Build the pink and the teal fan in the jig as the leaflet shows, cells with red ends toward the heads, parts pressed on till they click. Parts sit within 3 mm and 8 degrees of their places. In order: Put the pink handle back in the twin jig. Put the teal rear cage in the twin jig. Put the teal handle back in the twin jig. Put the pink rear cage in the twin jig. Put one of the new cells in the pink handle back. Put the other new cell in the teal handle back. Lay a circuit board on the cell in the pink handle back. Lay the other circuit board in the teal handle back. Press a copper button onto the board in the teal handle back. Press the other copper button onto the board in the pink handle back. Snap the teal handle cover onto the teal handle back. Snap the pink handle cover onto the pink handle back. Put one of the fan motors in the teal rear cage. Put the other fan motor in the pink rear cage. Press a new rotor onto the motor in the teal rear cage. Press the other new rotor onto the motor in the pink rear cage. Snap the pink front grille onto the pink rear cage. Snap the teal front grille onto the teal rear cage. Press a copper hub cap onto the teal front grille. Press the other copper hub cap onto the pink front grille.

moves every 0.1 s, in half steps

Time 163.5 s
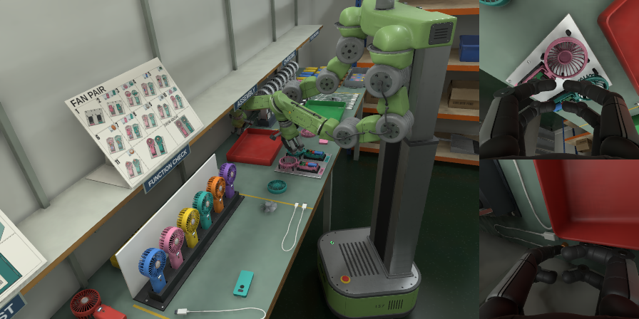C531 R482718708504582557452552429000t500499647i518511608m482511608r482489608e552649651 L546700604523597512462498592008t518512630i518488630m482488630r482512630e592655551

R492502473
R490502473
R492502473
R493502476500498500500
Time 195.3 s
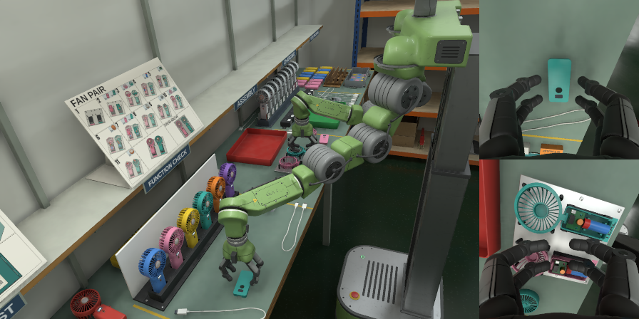C531 R556705612501600509599500486027t518478630i518522630m482522631r482479630e630660598 L485712441500600500595500470056t518536646i518464647m482464647r482536647e553638475

R525494629502538499500
R530494626502538499500 L502498500
R533494613502534500500
R533494596502530500500
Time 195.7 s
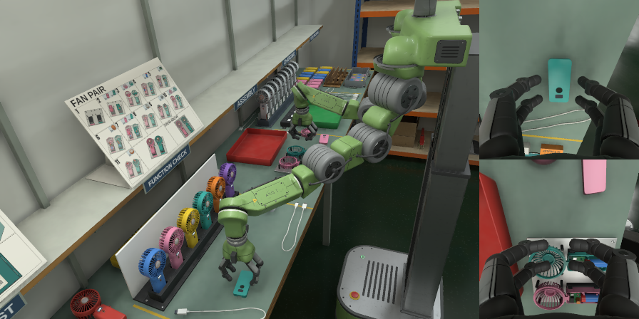C531 R562704640504600509590500457028t518478630i518522630m482522631r482479630e628659605 L485713441500600500595500470056t518536646i518464647m482464647r482536647e553638475

R527496570502522500500
R518498545502514499500
R511498521
R504498507502502500500
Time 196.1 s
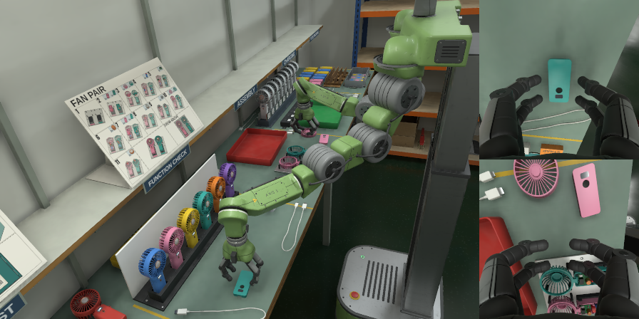C531 R566704651506599509585500447028t518478630i518522630m482522631r482479630e628658608 L485713441500600500595500470056t518536646i518464647m482464647r482536647e553638475

hold
hold
L504514501
L504530501
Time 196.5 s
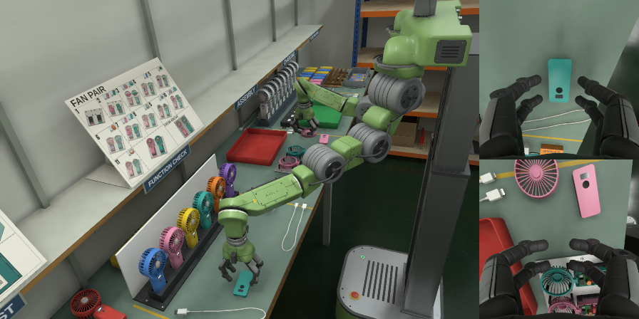C531 R566703651506599509585500447028t518478630i518522630m482522631r482479630e628658608 L485714441500600500595500470056t518536646i518464647m482464647r482536647e553638475

L502538500500498500500
L500530500
L502518500
L504504501
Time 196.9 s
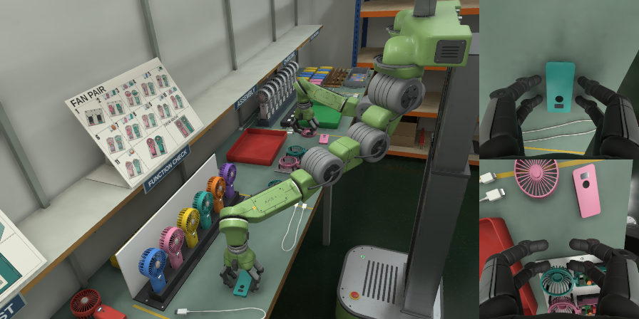C531 R566703651506599509585500447028t518478630i518522630m482522631r482479630e628658608 L484720441500600500596500471056t518536646i518464647m482464647r482536647e552640475

hold
Lt500497500i500503500m500503500r500497500
Lt500492500i500509500m500508500r500492500
Lt500488500i500512500m500512500r500488500
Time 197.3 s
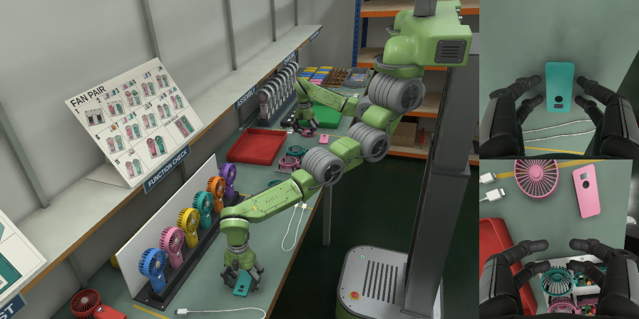C531 R566703651506599509585500447028t518478630i518522630m482522631r482479630e628658608 L485720441500600500596500471053t518533646i518465647m482467647r482534647e552640475

Lt500488500i500512500m500512500r500488500
Lt500495500i500511500m500505500r500495500
Lt500495499i500508498m500508498r500492498
Lt500484494i500525491m500525491r500476491
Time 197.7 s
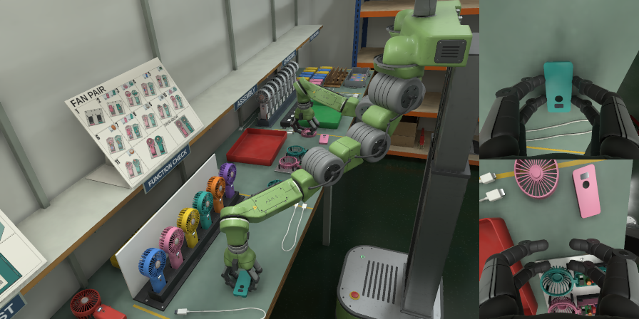C531 R566703651506599509585500447028t518478630i518522630m482522631r482479630e628658608 L485720441500600500596500471039t518526647i518471647m482473647r482528647e552640475

L504502501t500473488i500539482m500540481r500461482
Lt500469486i500543478m500544477r500457478
Lt500470486r500458479
hold
Lm500543478
Lt500471487
L504498501
L504486501
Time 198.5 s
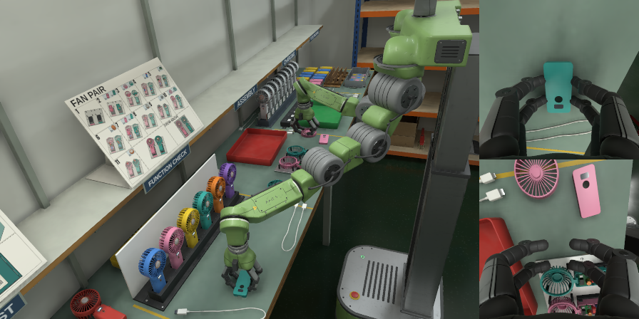C531 R566703651506599509585500447028t518478630i518522630m482522631r482479630e628658608 L485720441500600500596500471036t518524646i518472646m482474646r482526646e552640475

L503472505
L503458521
L508458545
L513462577e528516546
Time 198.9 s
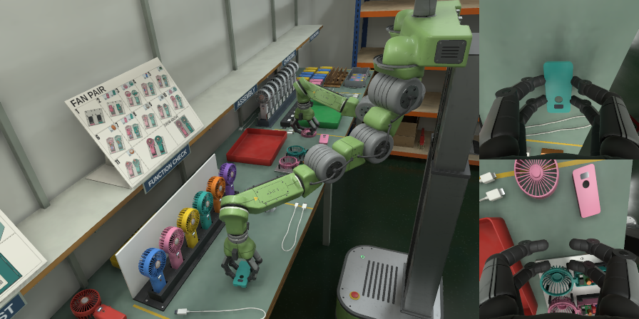C531 R566703651506599509585500447028t518478630i518522630m482522631r482479630e628658608 L485713446500600500596500471036t518524646i518472646m482474646r482526646e555640478

Re498502501 L516470600e534520555
L518476617500500500500
L517478619
Re498490501 L518482609
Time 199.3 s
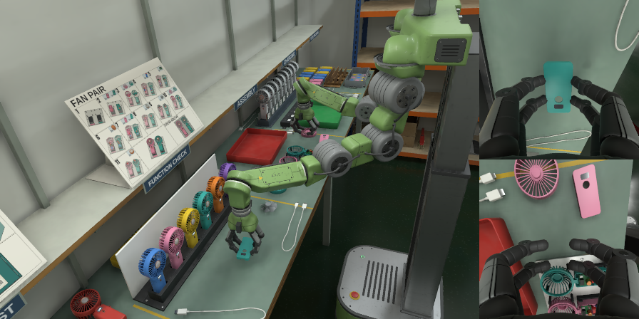C531 R566703651506599509585500447028t518478630i518522630m482522631r482479630e628659608 L488708470499600499596500471036t518524646i518472646m482474646r482526646e563643490

L515484594
L511488568
L508492543
L506496520
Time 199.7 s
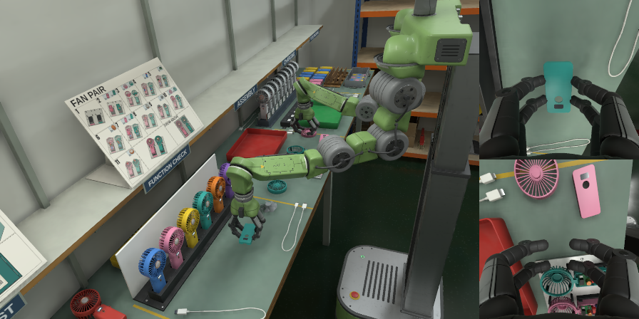C531 R566703651506599509585500447028t518478630i518522630m482522631r482479630e628658608 L490706482500600499596500471036t518524646i518472646m482474646r482526646e567643496

hold
hold
L502498500
hold
hold
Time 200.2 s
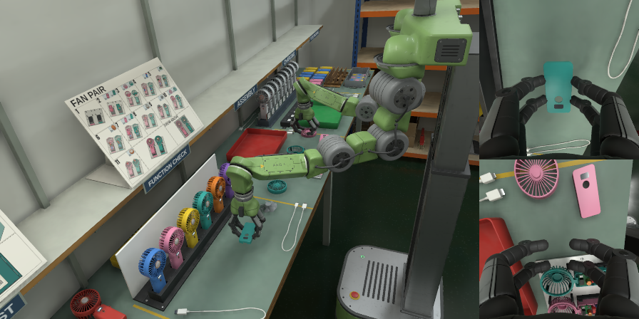C531 R566703651506599509585500447028t518478630i518522630m482522631r482479630e628658608 L490706482500600500596500471036t518524646i518472646m482474646r482526646e567643496

hold
L500500498
hold
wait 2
B500499499
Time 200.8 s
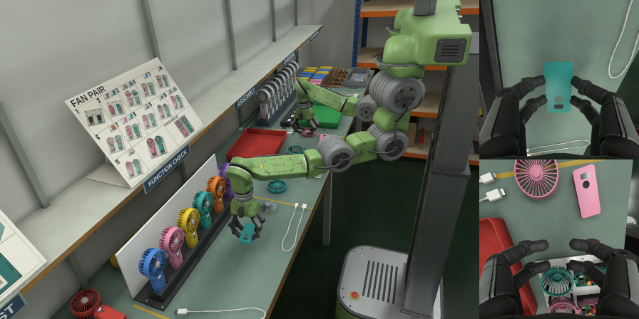C531 R566703651506599509585500447028t518478630i518522630m482522631r482479630e628658608 L490706482500600500596500471036t518524646i518472646m482474646r482526646e566643496

B496493492
B489483478
B480470462
B473459449
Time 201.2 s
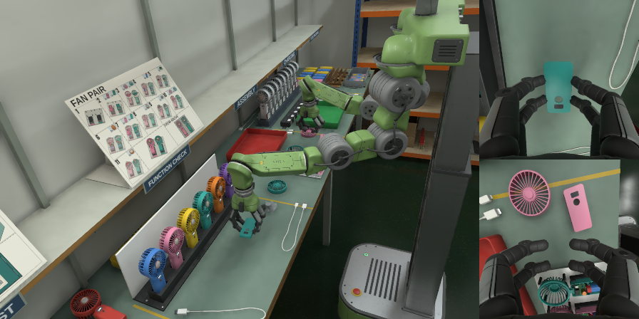C531 R577703658507599510582500443028t518478630i518522630m482522631r482479630e638658613 L492707494500600500594500466036t518524646i518472646m482474646r482526646e570643505

B467452439
B464448434
B464448433
L499502494 B467452438
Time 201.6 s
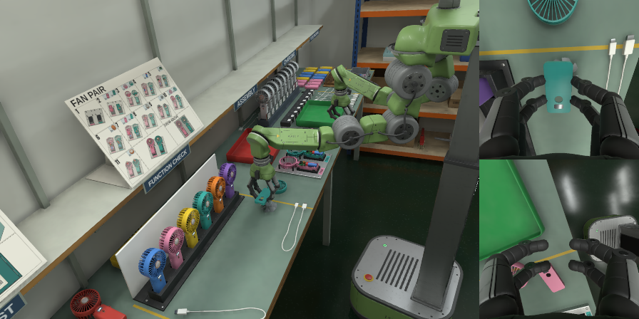C531 R617704681507599508572500430028t518478630i518522630m482522631r482479630e673658626 L507705532499600499587500451036t518524646i518472646m482474646r482526646e587643532

B473460447
B479469459
B487480474
hold
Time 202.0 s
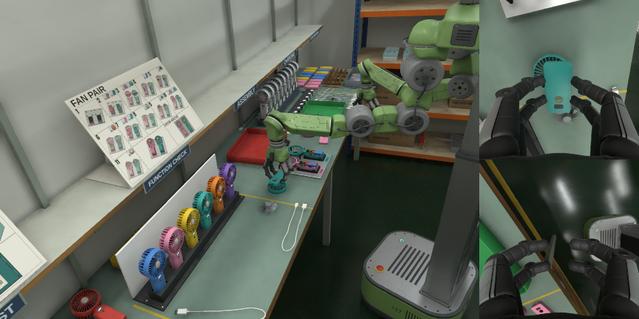C531 R655704694508599507561500421028t518478630i518522630m482522631r482479630e697658631 L525705563499600499579500439036t518524646i518472646m482474646r482526646e600643548

hold
hold
hold
hold
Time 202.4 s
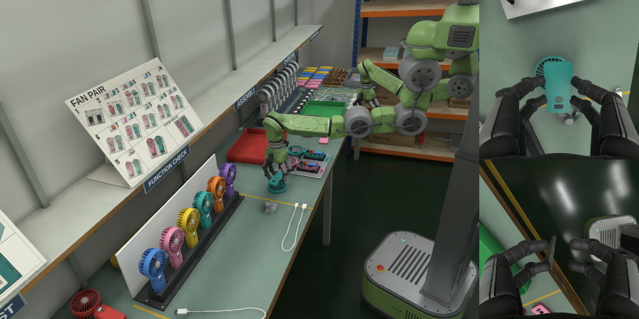C531 R653704693509599507561500421028t518478630i518522630m482522631r482479630e697658631 L523707562500600500579500439036t518524646i518472646m482474646r482526646e600643549

hold
hold
hold
hold
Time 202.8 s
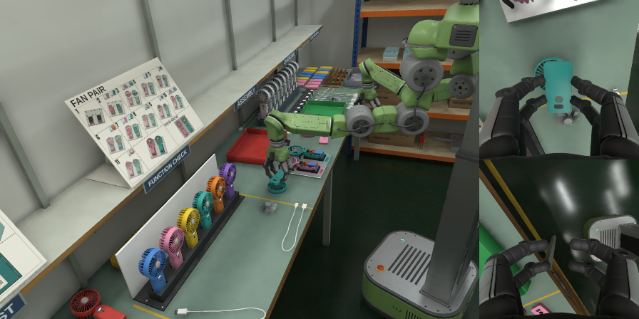C531 R655703694508599507561500420028t518478630i518522630m482522631r482479630e697658631 L524706563499600500579500439036t518524646i518472646m482474646r482526646e600643549

hold
L512498511500508500500
L528494529500520500500
L551492555500538500500
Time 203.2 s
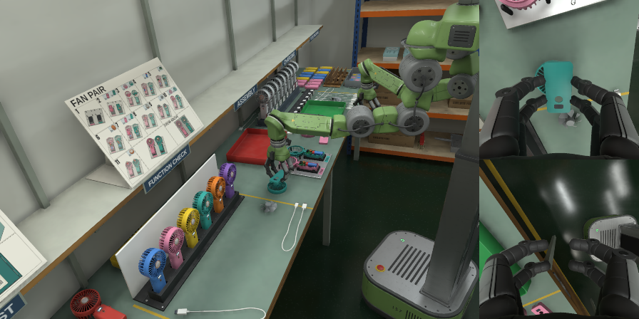C531 R654703693509599507561500420028t518478630i518522630m482522631r482479630e697658631 L526706565500600500575500434036t518524646i518472646m482474646r482526646e602644549

L568488580500554500500
L584488598500566500500
L592488608500572500500
L595490611500574498500
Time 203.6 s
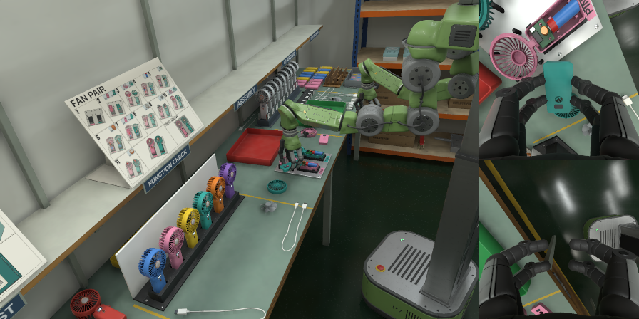C531 R654703694509599507561500420028t518478630i518522630m482522631r482479630e697658631 L541704584499600500541500409036t518524646i518472646m482474646r482526646e613646554

L595488613500576498500
L595488613500576498500
L593490610500576498500
L587498603500570498500
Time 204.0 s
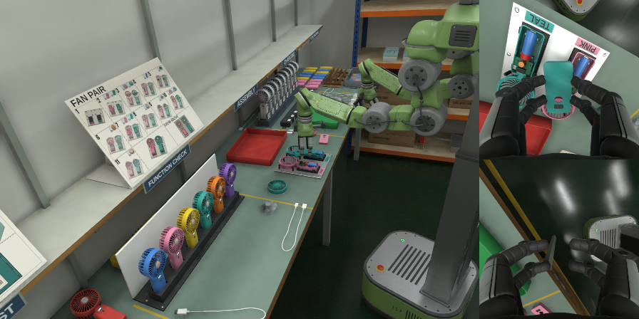C531 R654703694509599507561500420028t518478630i518522630m482522631r482479630e697658631 L560702606499600499489499401036t518524646i518472646m482474646r482526646e621646559

L576506590500562498500
Re500498502 L552516559502542499500e507516522
L530524532502522499500
L512518511502508499500
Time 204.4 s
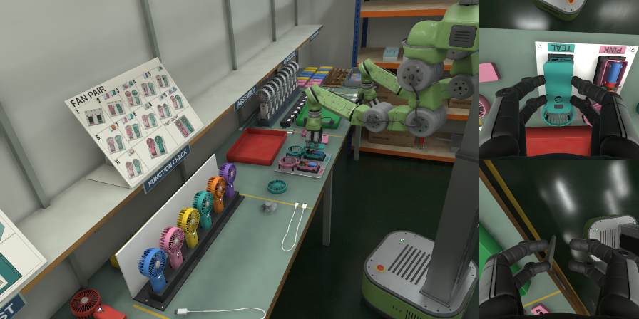C531 R654704694509599507561500421028t518478630i518522630m482522631r482479630e697658631 L572705620499600500458499409036t518524646i518472646m482474646r482526646e624649563

hold
hold
hold
hold
hold
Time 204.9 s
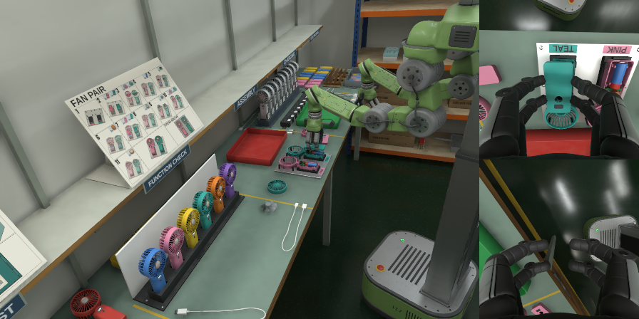C531 R654704694508599507561500420028t518478630i518522630m482522631r482479630e697658631 L572706621500600500457500410036t518524646i518472646m482474646r482526646e624649563

L500500498
hold
hold
hold
L498512491502502500500
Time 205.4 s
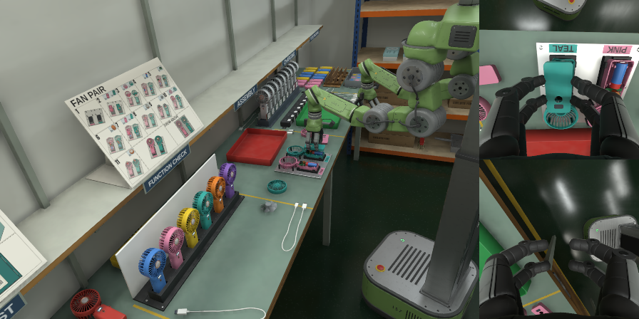C531 R654704694508599507561500420028t518478630i518522630m482522631r482479630e697658631 L572706620500600500457500410036t518524646i518472646m482474646r482526646e624649563

L495524486502504500500
L495528486502504500500
L497522493
L500512498
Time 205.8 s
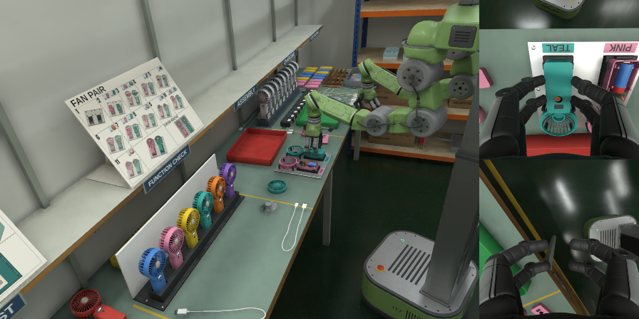C531 R654703694508599507561500420028t518478630i518522630m482522631r482479630e697658631 L571711619500600502455502411036t518524646i518472646m482474646r482526646e624652562

hold
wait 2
L500506498
hold
hold
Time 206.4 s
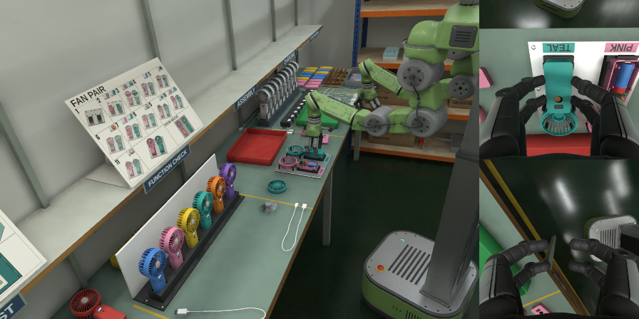C531 R655703694508599507561500420028t518478630i518522630m482522631r482479630e697658631 L571711619499600502455502411036t518524646i518472646m482474646r482526646e624652562

L502504499
hold
L503502497
L501500496
hold
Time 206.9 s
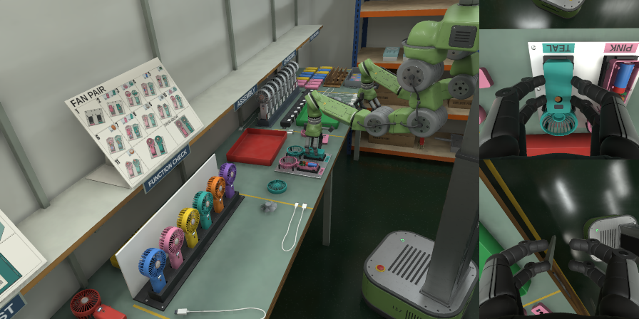C531 R654704694508599507561500420028t518478630i518522630m482522631r482479630e697658631 L571711619499600502455502411036t518524646i518472646m482474646r482526646e624652562

hold
L500498498
L499500498
L500504500
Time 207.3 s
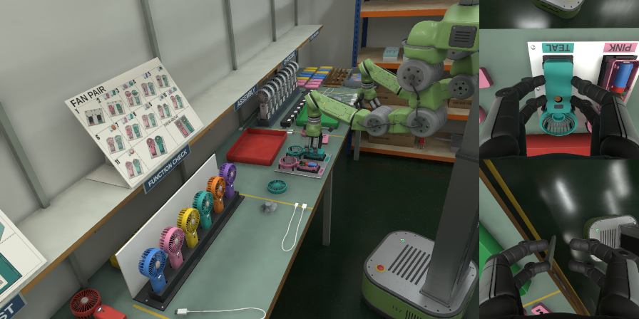C531 R654704694508599507561500420028t518478630i518522630m482522631r482479630e697658631 L570711619500600502455501411036t518524646i518472646m482474646r482526646e624652562

L502506500
L502506499
hold
L498504500
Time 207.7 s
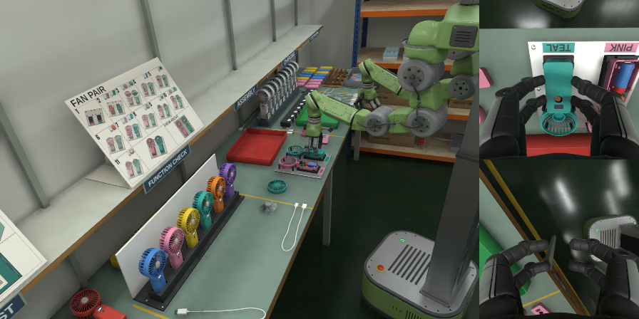C531 R655703694508599507561500420028t518478630i518522630m482522631r482479630e697658631 L571711619499600502455502411036t518524646i518472646m482474646r482526646e624652562

L500502502
L500502500
hold
L502500500
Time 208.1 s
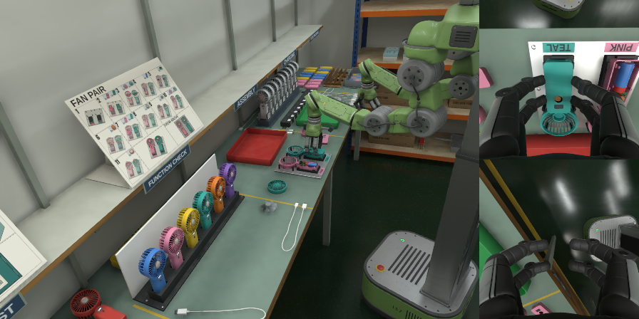C531 R654703693508599507561500421028t518478630i518522630m482522631r482479630e697658631 L571711619500600502455501411036t518525646i518472646m482474646r482526646e624652562

hold
L502504500
L502504499
hold
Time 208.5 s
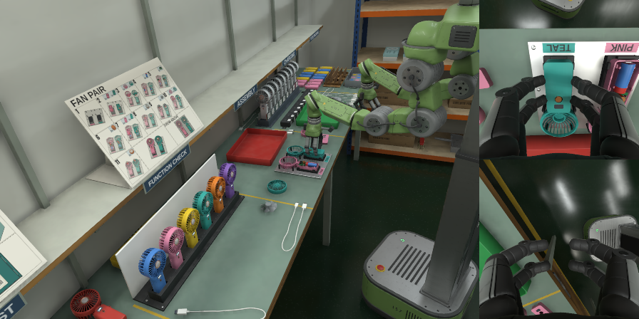C531 R654703693508599507561500420028t518478630i518522630m482522631r482479630e697658631 L571711619500600502455501411036t518525646i518473646m482474646r482526646e624652562

L502506499500502498500
L502508500497502497500
L502510499497502497500
L500512498497502497500
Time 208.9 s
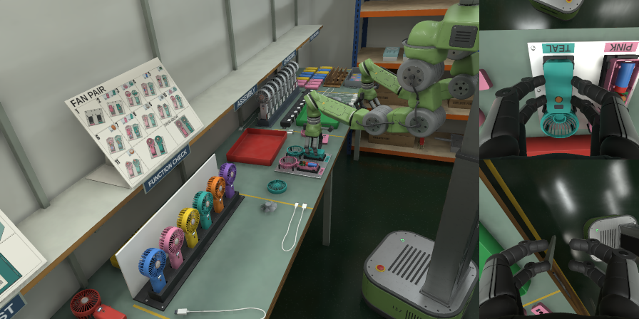C531 R655703693508599507561500420028t518478630i518522630m482522631r482479630e697658631 L571711619501600500454500411036t518525646i518473646m482474646r482526646e623651563

L500516498495502497500
L503518497
L503520495494500499500
L503522495i500542480r500459480
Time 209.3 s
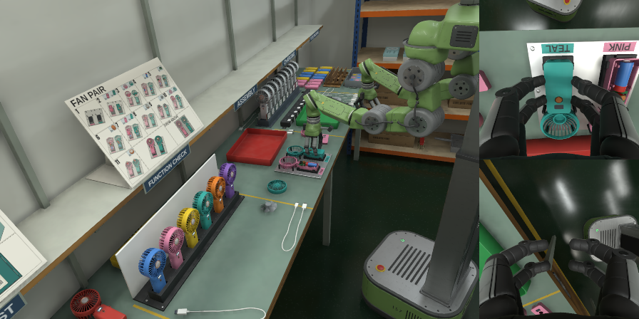C531 R655703694508599507561500420028t518478630i518522630m482522631r482479630e697658631 L571711619501600497453498412036t518525646i518473646m482474646r482526646e622651564

L503524495497500497500
L504526493
L504526493
L504530493
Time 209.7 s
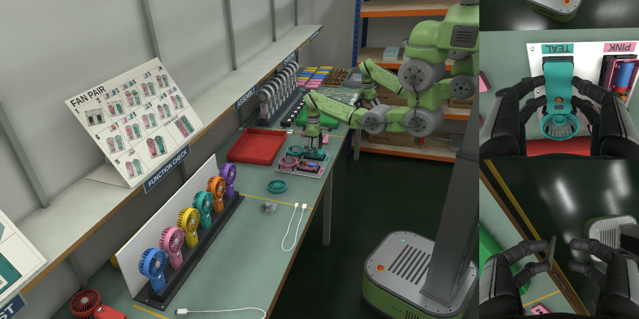C531 R655703693508599507561500420028t518478630i518522630m482522631r482479630e697658631 L571712619501600498453498412036t518525646i518473646m482474646r482526646e622651564

L498502500500500500500
hold
hold
hold
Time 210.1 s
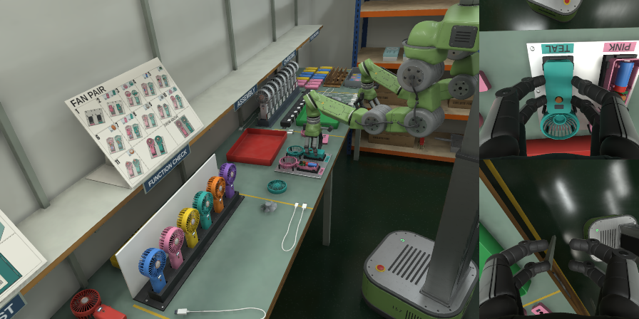C531 R654703694508599507561500420028t518478630i518522630m482522631r482479630e697658631 L571712619501600498453499412036t518525646i518473646m482474646r482526646e622651564

hold
L500500498500500500500
hold
hold
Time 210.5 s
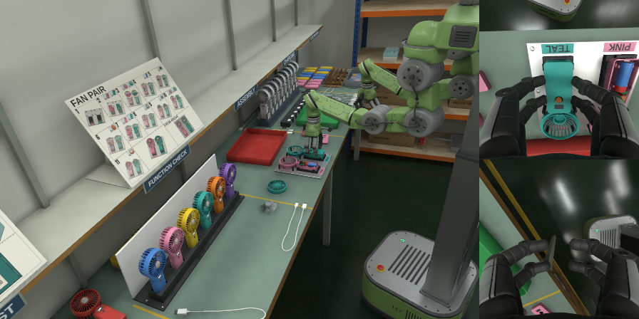C531 R654704694508599507561500420028t518478630i518522630m482522631r482479630e697658631 L571711619501600498453499412036t518525646i518473646m482474646r482526646e623651564

hold
hold
L500498498
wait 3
L500500498504498501500t500481493i500527490m500527490r500473490
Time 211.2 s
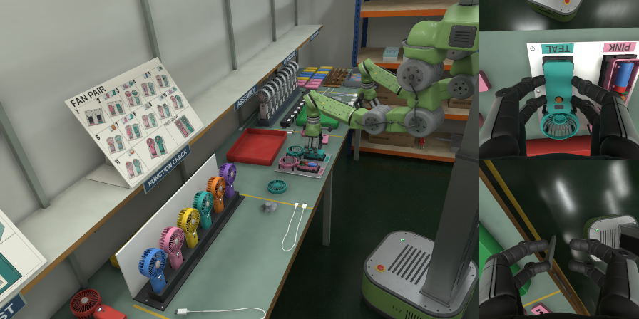C531 R654704694508599507561500420028t518478630i518522630m482522631r482479630e697658631 L571711619501600498453499412036t518525646i518473646m482474646r482526646e623651564

L499502498508496502500t500497499i500505499m500505499r500495499
Lt500501500i500499500m500499500r500501500
L498502500t500501500i500499500r500501500
Lt500502500i500499500m500499500r500502500
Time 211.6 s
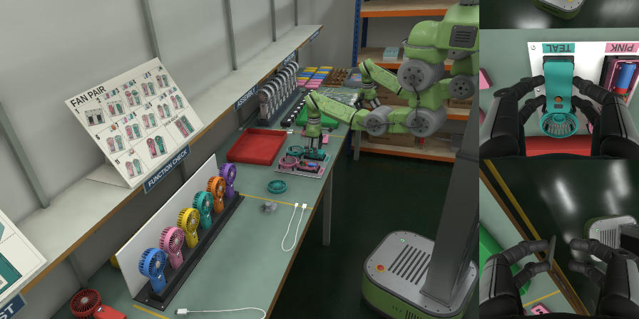C531 R655703693508599507561500420028t518478630i518522630m482522631r482479630e697658631 L571711619500600501455501411041t518527646i518470646m482471646r482528646e623652562

Lt500502500i500499500m500499500r500502500
Lt500507500i500494500m500494500r500507500
L502496499t500507500i500494500m500493500
L502482499i500496500m500495500r500505500
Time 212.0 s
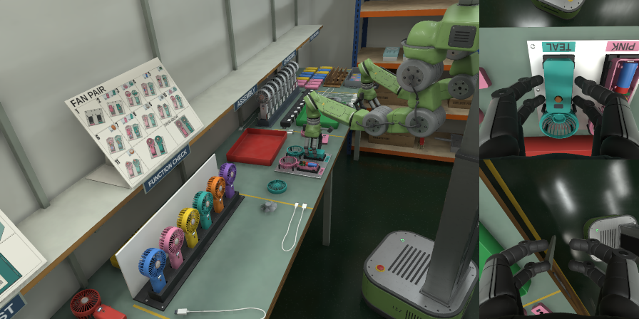C531 R654704694508599507561500420028t518478630i518522630m482522631r482479630e697658631 L570712619500600501455501411050t518533646i518466646m482467646r482533646e623652562

L505466503500504500500
L514452526500524500500t500501500i500499500m500499500r500502500
L526448555500550500500
L543460590500582500500
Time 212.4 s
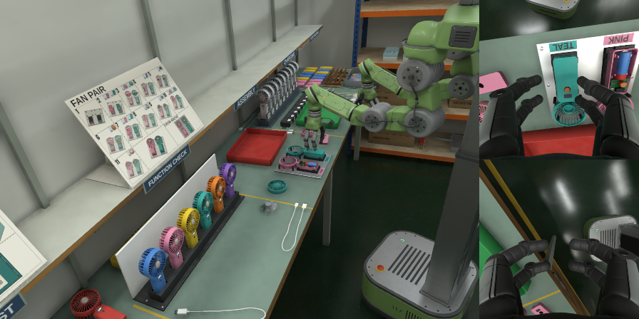C531 R654703693508599507561500420028t518478630i518522630m482522631r482479630e697658631 L573703625500600501440501420054t518535646i518465646m482465646r482536646e623648566

L555478616498604500500
L563500628498616500500
L561518627500614500500
L556540612502604500500
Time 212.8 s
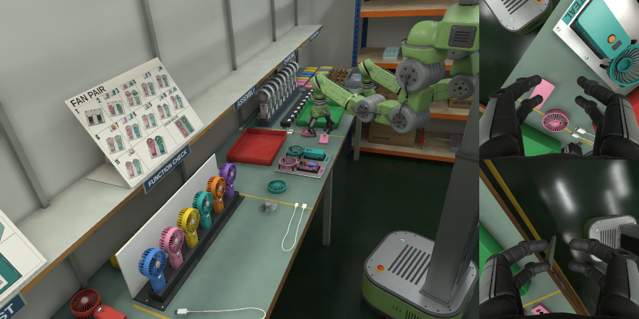C531 R654704694508599507561500420028t518478630i518522630m482522631r482479630e697658631 L584703649501600499401501484055t518535646i518464646m482465646r482536646e621646583

L546550593501586502500
L531552559502556500500
L516542528504528501500
L505524505504510501500
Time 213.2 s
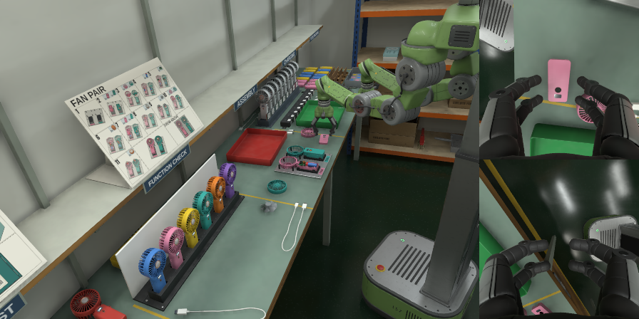C531 R654704694508599507561500421028t518478630i518522630m482522631r482479630e697658631 L591712663500600498404501528055t518535646i518464646m482465646r482536646e622647593

L500508498
hold
hold
hold
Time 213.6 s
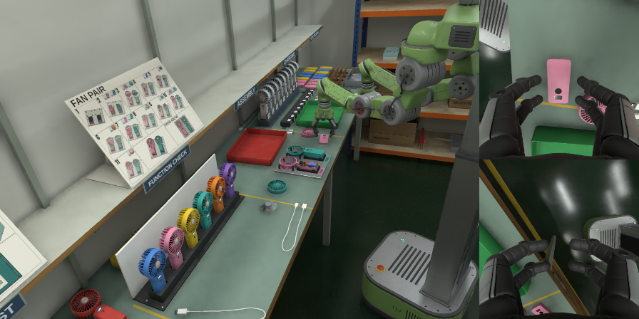C531 R654704694508599507561500420028t518478630i518522630m482522631r482479630e697658631 L591714664500600499404500529055t518535646i518464646m482465646r482536646e622648593

hold
L499498498
hold
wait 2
L501514496
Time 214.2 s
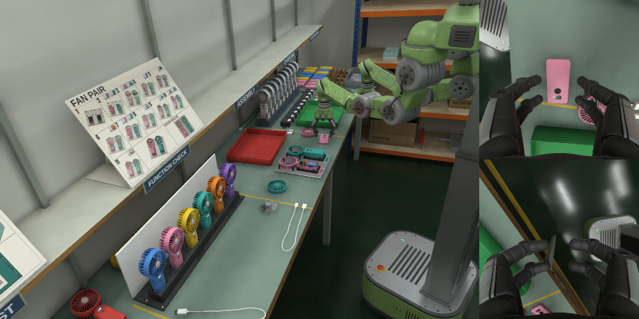C531 R654704694508599507561500420028t518478630i518522630m482522631r482479630e697658631 L591713664500600499404500529055t518535646i518464646m482465646r482536646e622648593

L503528497
L503534495
L503528497502500500500
L501518496
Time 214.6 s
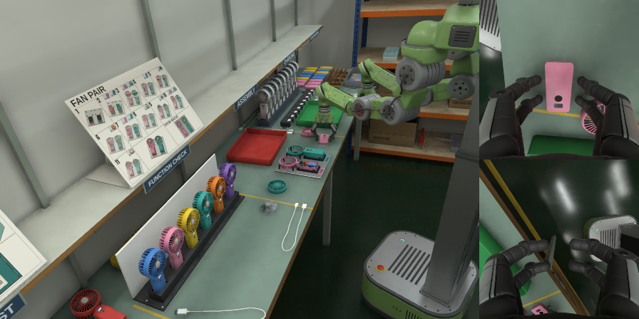C531 R654704694508599507561500420028t518478630i518522630m482522631r482479630e697658631 L591720663500600500404500529055t518535646i518464646m482465646r482536646e622650593

hold
hold
Lt500498500i500502500m500502500r500497500
Lt500492500i500508500m500508500r500492500
Lt500489500i500512500m500512500r500488500
